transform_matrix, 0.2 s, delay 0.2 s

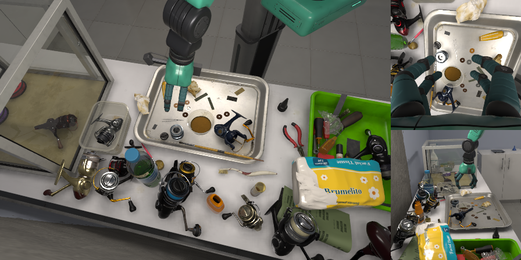R 98 -526 138, -5 -20 -98, -79 61 -8, 70, tips 18 -47 146, 18 38 147, -18 38 147, -18 -38 147. Camera 456 -666 681, -38 21 -90, 54 84 -3
matrix: -0.610 -0.790 -0.054 0.098 -0.769 0.607 -0.197 -0.526 0.189 -0.079 -0.979 0.138; gripper: 0.070; thumb: 0.018 -0.047 0.146; index: 0.018 0.038 0.147; middle: -0.018 0.038 0.147; ring: -0.018 -0.038 0.147

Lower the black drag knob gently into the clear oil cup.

matrix: -0.254 -0.965 -0.065 0.127 -0.909 0.261 -0.326 -0.618 0.332 -0.024 -0.943 0.103; gripper: 0.038; thumb: 0.018 -0.030 0.147; index: 0.018 0.020 0.147; middle: -0.018 0.020 0.147; ring: -0.018 -0.020 0.147
